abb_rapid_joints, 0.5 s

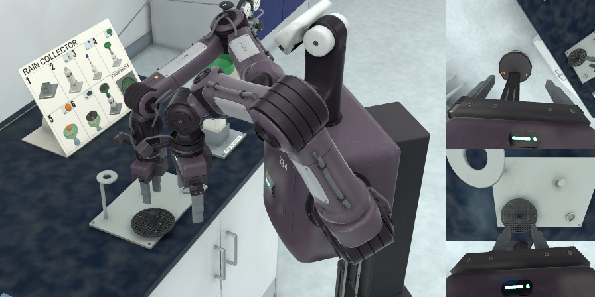R joints 38 98 -58 119 -70 -4 152, 317 -435 115, 0 0 -100, -65 -76 0, 43. L joints 153 6 -107 115 -48 51 -150, 302 -60 379, 0 0 -100, 0 -100 0, 110. Torso joints 804. Base. Camera 572 1089 1319, -23 -79 -57, -96 29 -1
T_ROB_R: MoveAbsJ [37.9,98.1,-58.0,118.8,-69.5,-3.8,152.4], vmax, fine, tool0;
T_ROB_R: g_MoveTo 43.3;
T_ROB_L: MoveAbsJ [153.0,5.6,-107.2,114.9,-47.7,51.5,-150.1], vmax, fine, tool0;
T_ROB_L: g_MoveTo 110.0;
Set_torso [804.2];
Set_base [0.0,0.0,0.0];

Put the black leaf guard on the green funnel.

T_ROB_R: MoveAbsJ [37.5,97.2,-58.2,118.6,-69.0,-4.7,152.4], vmax, fine, tool0;
T_ROB_L: MoveAbsJ [153.0,5.6,-107.3,114.8,-47.7,51.5,-150.1], vmax, fine, tool0;
Set_base [0.0,0.1,0.0];
